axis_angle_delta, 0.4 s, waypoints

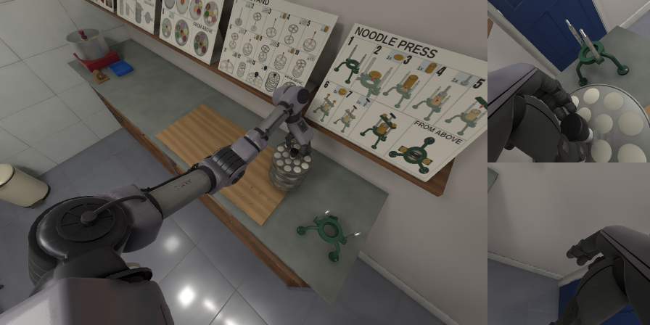R 523 -317 283, 0 -13 -99, 99 -11 1, 96, tips 15 -12 123, 26 105 124, 5 106 125, -16 106 122, -40 102 103. L 622 322 242, 0 0 -100, -18 98 0, 37, tips 15 -21 124, 23 -73 125, 5 -73 125, -12 -41 57, -27 -39 53. Base. Head 56 57. Camera 199 58 850, 30 46 -84, 83 -55 0

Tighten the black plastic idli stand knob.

right position: 0.0 0.0 0.0; thumb: 0.0 0.0 0.0
left position: -0.1 0.0 -0.1; rotation: 0.00 0.01 1.00 36.0; gripper: 3.9; thumb: 0.0 0.1 0.0; index: 0.0 -0.1 0.0; middle: 0.0 0.0 0.0; ring: 0.0 0.1 0.8; little: 0.0 0.1 0.6
